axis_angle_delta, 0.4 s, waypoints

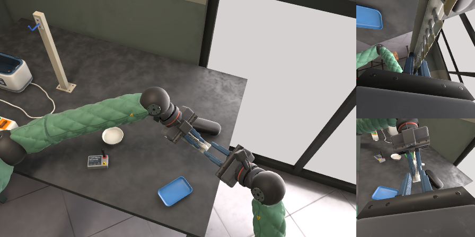R 680 -403 198, 63 71 -32, 77 -51 38, 24. L 726 -363 160, -14 -71 -69, 77 -51 37, 12. Camera 196 -321 993, 59 3 -80, 13 -99 5

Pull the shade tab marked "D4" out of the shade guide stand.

right position: 2.5 2.9 -1.5; rotation: 0.96 0.25 -0.08 0.6
left position: 0.1 0.1 0.0; rotation: 0.72 -0.69 0.09 0.1; gripper: 0.0
